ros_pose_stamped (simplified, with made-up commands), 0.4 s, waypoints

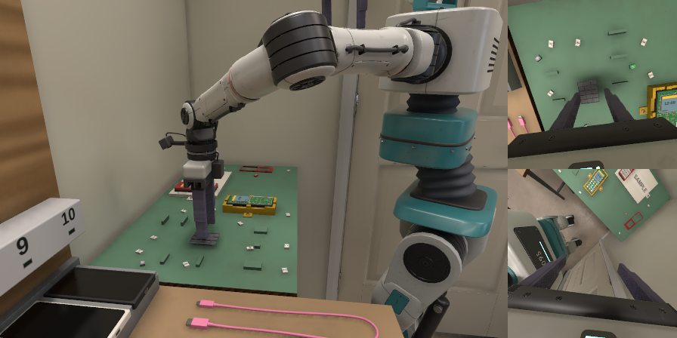R 313 -26 504, -4 -11 -99, 92 -40 1, 128. L 384 484 37, 0 -1 -100, 52 -85 1, 59. Base. Camera -126 938 388, 60 -74 -30, -78 -63 0
right_pose: {position: {x: 0.3128, y: -0.0265, z: 0.5041}, orientation: {x: 0.834, y: 0.548, z: -0.045, w: 0.036}}
right_gripper: {position: 0.1280}
left_pose: {position: {x: 0.3837, y: 0.4841, z: 0.0365}, orientation: {x: 0.962, y: 0.273, z: -0.001, w: 0.004}}
left_gripper: {position: 0.0593}
base: {forward: 0.0000, left: 0.0000, turn_left: 0.000}

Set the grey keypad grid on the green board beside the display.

right_pose: {position: {x: 0.3130, y: -0.0262, z: 0.5038}, orientation: {x: 0.834, y: 0.548, z: -0.045, w: 0.036}}
left_pose: {position: {x: 0.3808, y: 0.4926, z: 0.0294}, orientation: {x: 0.962, y: 0.275, z: 0.000, w: -0.002}}
base: {forward: -0.0002, left: 0.0000, turn_left: 0.000}
